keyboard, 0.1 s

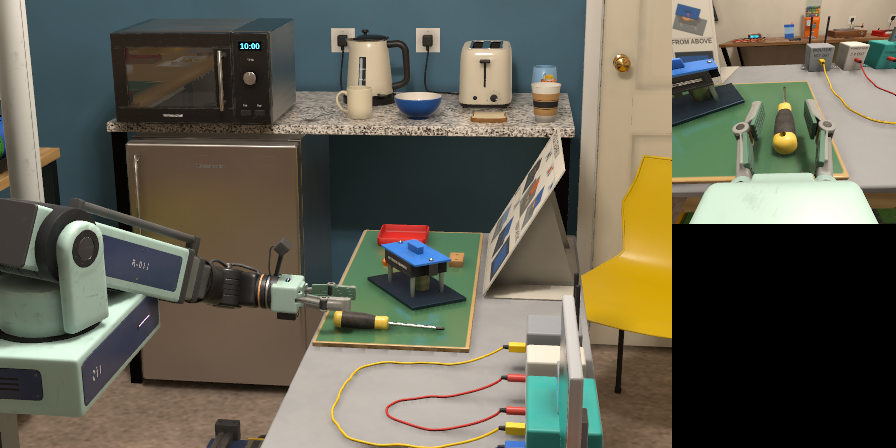R 4 713 1930, 98 5 -17, -17 0 -99, 52. Base. Camera 779, -1 28 96, 100 2 0

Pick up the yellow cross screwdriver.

-
